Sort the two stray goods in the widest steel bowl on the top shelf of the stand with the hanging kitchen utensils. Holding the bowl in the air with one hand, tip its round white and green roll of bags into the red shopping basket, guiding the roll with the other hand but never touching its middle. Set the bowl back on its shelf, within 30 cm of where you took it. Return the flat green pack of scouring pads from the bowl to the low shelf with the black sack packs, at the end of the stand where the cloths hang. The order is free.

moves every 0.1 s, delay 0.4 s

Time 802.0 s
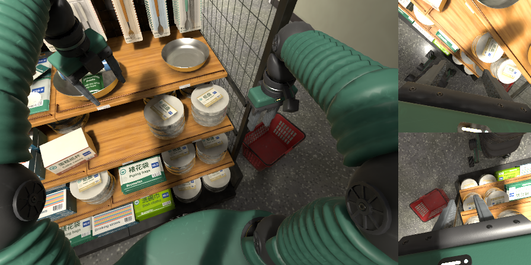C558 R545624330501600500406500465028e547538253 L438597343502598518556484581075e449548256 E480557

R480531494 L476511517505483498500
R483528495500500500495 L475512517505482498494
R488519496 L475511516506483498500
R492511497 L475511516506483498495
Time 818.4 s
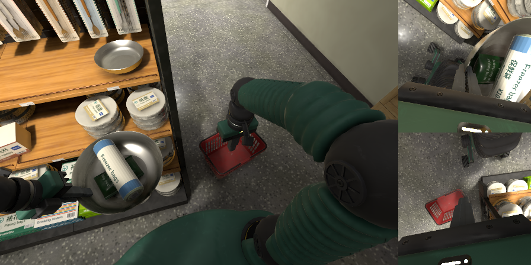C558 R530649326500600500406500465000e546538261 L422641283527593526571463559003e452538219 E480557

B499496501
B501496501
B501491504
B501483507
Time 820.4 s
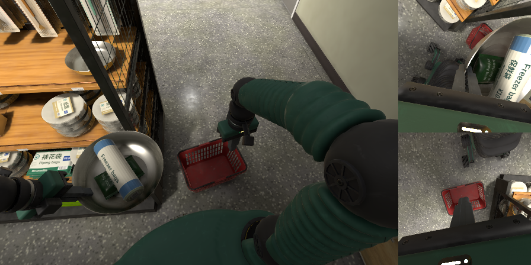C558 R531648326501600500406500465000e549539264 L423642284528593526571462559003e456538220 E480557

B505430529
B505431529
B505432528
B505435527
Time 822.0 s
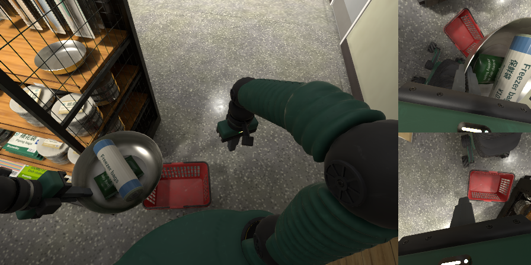C558 R530649325500600500406500465000e545538261 L422641283528593525571463559003e451538219 E480557

hold
hold
hold
hold
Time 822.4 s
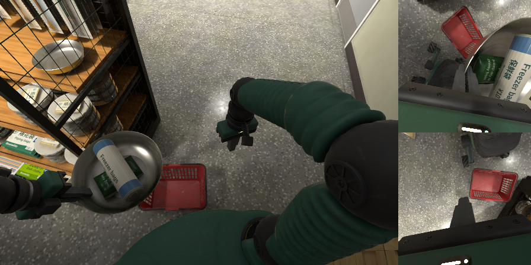C558 R530649325500600500406500465000e544538261 L421641283528593525571462560003e450538219 E480557

hold
L501497499
R500501499 L500500499
R500506499e500508500 L500505499e500508500
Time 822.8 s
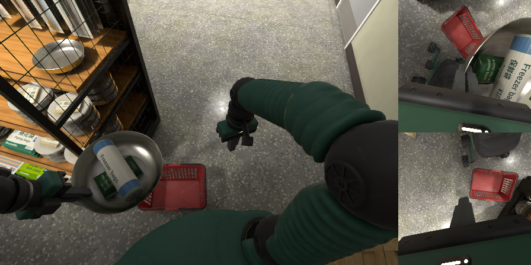C558 R531648326501600500406500465000e545538261 L422642283528593525571462560003e451538219 E480557

R500512499e500515499 L501510499e501515498
R501517499e500520499 L501515499e501520498
R501521499e500521501 L501519499e500521501
R501526499e499522504 L501524499e498522503
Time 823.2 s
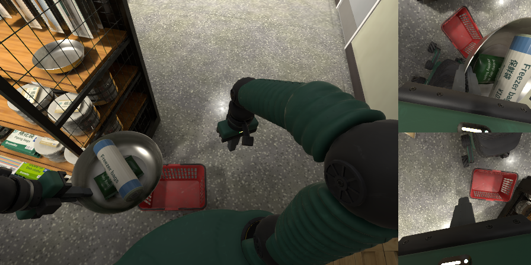C558 R531649326500600500406500465000e545539261 L422642284528593525571462559003e451539220 E480557

R500525500e499522503 L501523500e498521502
R500521499e500521501 L501520500e499521500
R501519499e500521500 L501517499e500521499
R501519499e500521500 L501517498e501521500
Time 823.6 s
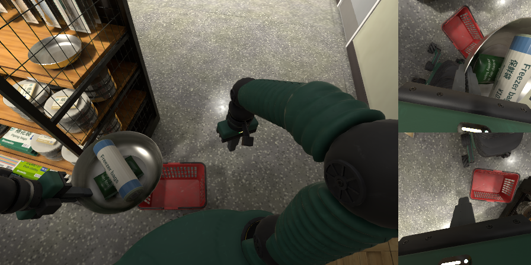C558 R531649326500600500406500465000e545539261 L422642283528593525571462559003e451538220 E480557

R500520499e500521501 L501518499e500521500
R500519499e500521500 L501518500e500521499
R501519499e500521500 L501518500e500521499
R501520499e500521500 L500518499e500521500
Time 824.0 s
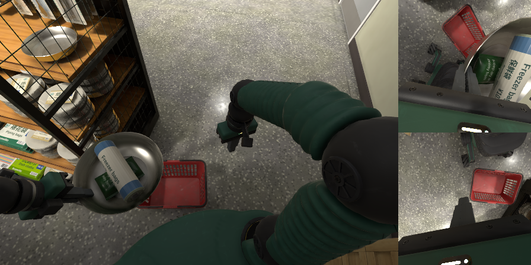C558 R531650326500600500406500465000e545540262 L422643283528593525571462559003e451539220 E480557

R501520499e500521501 L501518499e500521500
R500520499e500521501 L501518499e501521500
R500519499e500521500 L501517499e501521499
R501520499e500521500 L501517499e500521499
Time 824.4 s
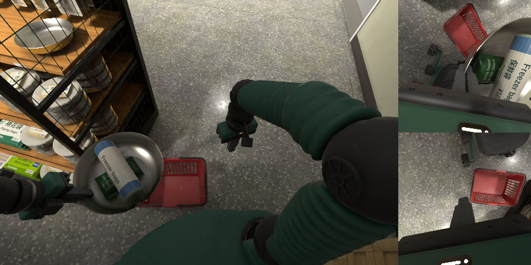C558 R531650326500600500406500465000e545540262 L422643283528593525571462559003e450539220 E480557

R501519500e500521500 L501517500e500521499
R500519500e500521500 L501518500e500521500
R500519499e500521500 L500518500e500521500
R501518499e500521499 L501516499e501521499
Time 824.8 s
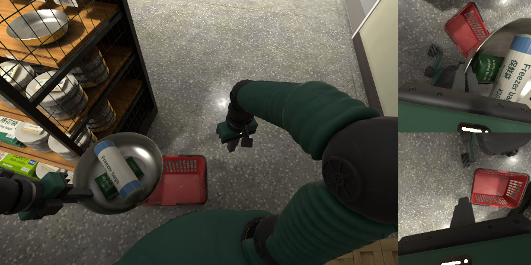C558 R531650325500600500406500465000e545540262 L422643283528593526571462559003e451539220 E480557

R501515499e500521497 L501513499e502521497
R500510499e500516497 L501508499e502516497
hold
hold
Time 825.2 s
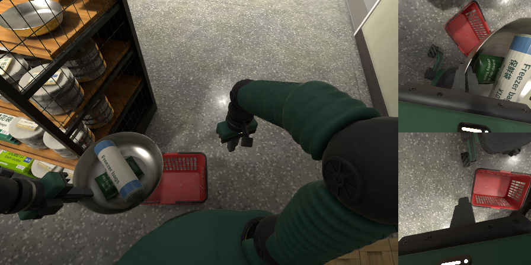C558 R531650326500600500406500465000e545539262 L422643283528593525571462559003e451538220 E480557

hold
hold
hold
R500501500500498501500 L501501502501499498500
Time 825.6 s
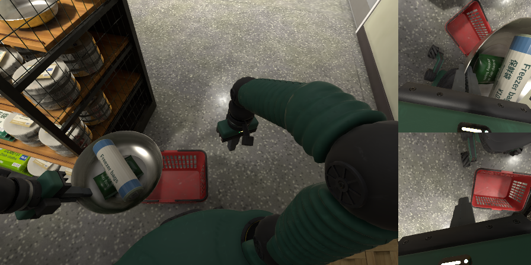C558 R531648326500600500406500465000e545538261 L422641283528593525571462560003e451538219 E480557

R498504501499496502500 L502506505501498498500
R494510502498492504500 L503515509501496499500
R492515503497488506500 L504524514501494499500
R490518503497486508500 L505533519500492499500
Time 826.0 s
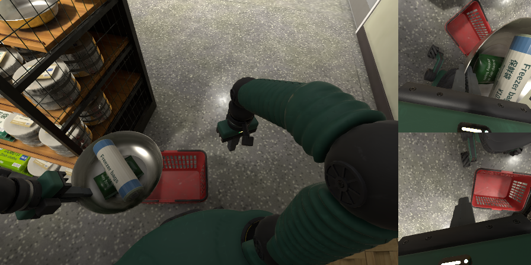C558 R531649326500600500407500464000e545539261 L422642284528593526570462560003e451538220 E480557

R489519504497485509500 L506539523500491499500
R489519504496484509500e502508529 L507542525500491499500
R489519503496484508500e504510531 L507543525501490499500
R489519503496484509500e503511531 L507543524501490499500
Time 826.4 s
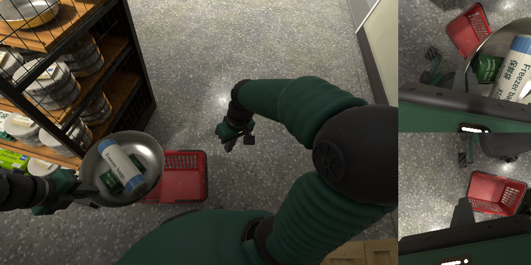C558 R527655327492600495414491450000e544540269 L423653290525593527565464567003e447539227 E480557

R489519503497484509500e503513532 L508543523500490499500
R489519503497484509500 L510544522500489500500
R489519503496484509500 L512545519499489500500
R490519503496484508500 L514545515499489499500
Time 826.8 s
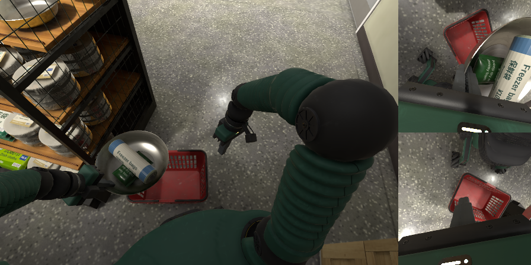C558 R523662328484598487428479434000e544543278 L426670299520594528556465575003e440543240 E480557

R490519503497484508500 L517545511498489499500
R489519502497484509500 L521544503496488500500e450544518
R488521502496484509500 L524540499496488500500e456548516
R486524503496484509500 L527535499497487500500e465550516
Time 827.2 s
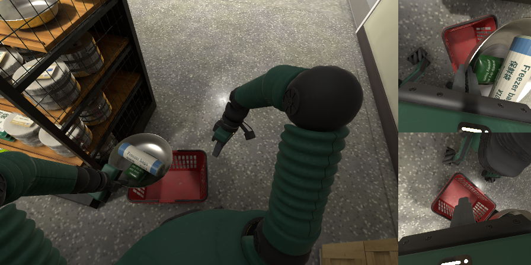C558 R517673330475593474452465420000e546551295 L430694308513595527541470586003e429556261 E480557

R483528503497485508500 L530535488495487499500e479549519
R478533501497486508500 L532534483494488499500e491547521
R473538501498487507500 L532533481494489500500e498546521
R469541500499491505500 L528528483495491500500e503540518
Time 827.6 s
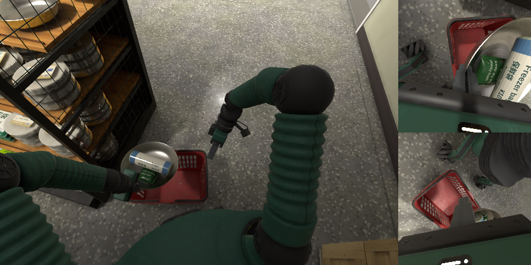C558 R512682331471588462477455414000e548562308 L440714307505598519524480595003e416575271 E480557

R468541499499495503500 L522521486497493500500e506532514
R468540498 L514512491498495500500e504522508
R468539498 L509506495500497499500e502514504
R471533498 Le498508501
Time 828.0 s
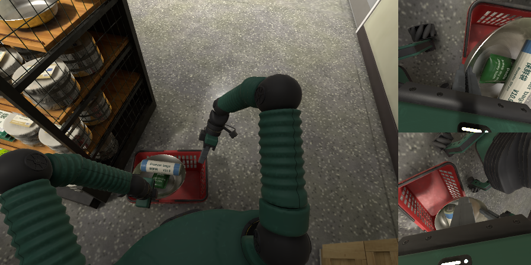C558 R503696332470583453497450413000e545575318 L452728301502600509509491599003e416589279 E480557

R477527499 L501498499e498505499
R485517499 L500497500502500501500e498504499
R491509499501500500500 Le498504500
R495503500
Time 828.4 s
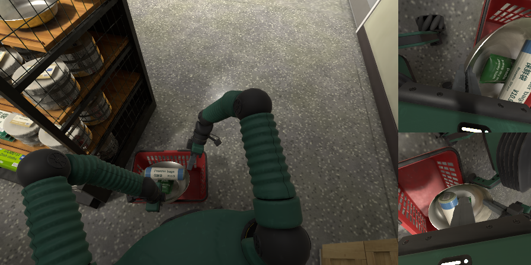C558 R488716331471582451501449414000e535596326 L458734297502600504502496600003e419598284 E480557

hold
hold
hold
hold
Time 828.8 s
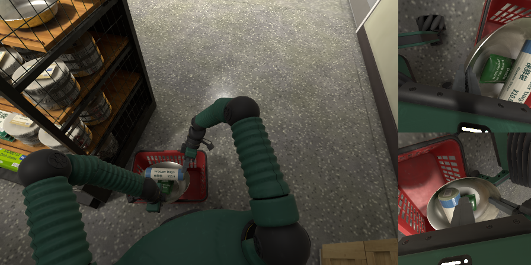C558 R483721331471582452501449414000e532601327 L458734297500600504502496600003e419599284 E480557

L499497501503500500500
L499497502e498502499
R500498499 L499496503e499501499
Le499501500
Le498502499
Le498503500
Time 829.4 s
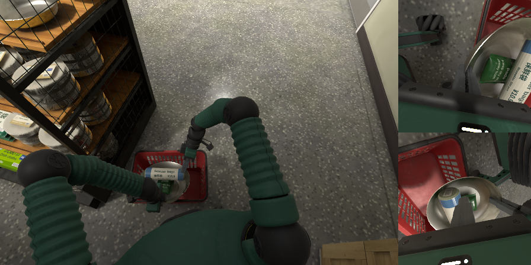C558 R483721331471583452500450414000e531601327 L458734297501600504502496600003e418599284 E480557

Le498503500
Le498503500
Le498503500
R499500498 L498497501501501501500e498502499
R499504497 L495498502500501501500
R497510494 L495497502499500500500
R496516492 L497495503498500500500
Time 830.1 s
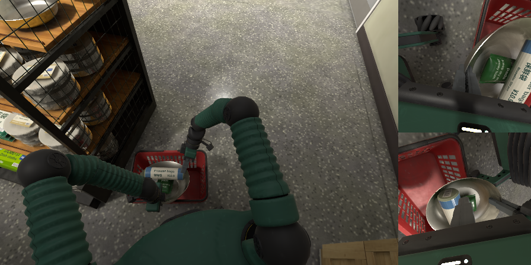C558 R483721331471583452500450414000e531601327 L457734297500600504502496600003e418598284 E480557

R494522489 L499493504496500500500
R493527488 L500492505494500500500
R492529489 L499492506492499501500
R493529490 L500493507491499500500
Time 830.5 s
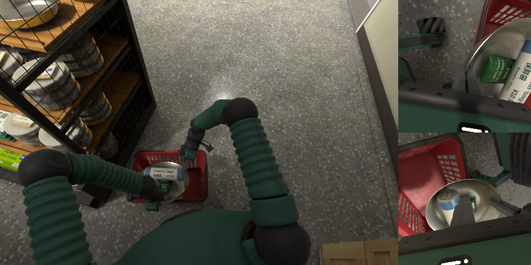C558 R483724329471583452501450414000e531603327 L456734298500600501502499600003e419598284 E480557

R495527495 L500493508492500500500
R497524500 L500493509492500500500
R499520504 L500494509492500500500
R500516507 L500495509492500500500
